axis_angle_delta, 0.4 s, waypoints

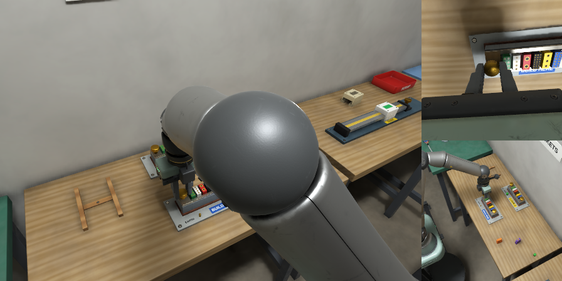R 515 125 76, 0 0 -100, -1 -100 0, 25. Camera 83 303 632, 66 -40 -64, -49 -87 3

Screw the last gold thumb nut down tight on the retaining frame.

rotation: 0.06 -0.05 1.00 1.1; gripper: 4.0
